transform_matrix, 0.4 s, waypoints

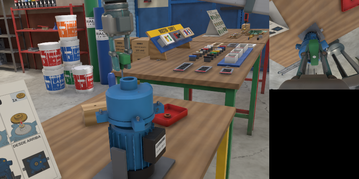R 875 112 302, -2 -2 -100, -54 -84 3, 20. Base. Camera 490 680 451, 50 -81 -31, -86 -51 -5
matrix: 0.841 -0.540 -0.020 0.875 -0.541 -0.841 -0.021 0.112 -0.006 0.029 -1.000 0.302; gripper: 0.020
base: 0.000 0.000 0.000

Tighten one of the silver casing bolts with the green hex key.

matrix: -0.093 -0.995 -0.027 0.875 -0.996 0.093 0.012 0.112 -0.009 0.028 -1.000 0.296; gripper: 0.012
